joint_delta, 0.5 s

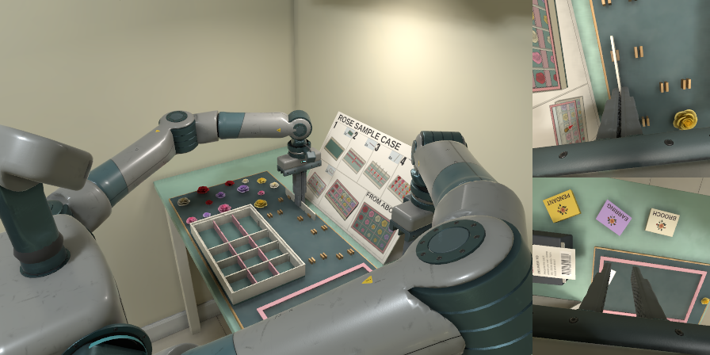R joints 131 36 -126 92 -58 81 -39, 627 -256 173, 0 0 -100, -99 13 0, 34. L joints 100 30 -101 66 -80 88 -63, 752 255 33, 0 0 -100, -99 14 0, 2. Torso joints 527. Base. Camera 76 -582 727, 48 73 -49, 82 -57 -5

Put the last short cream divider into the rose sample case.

R500500500501499499501500 L542502498507525531563498 T501 B500500500
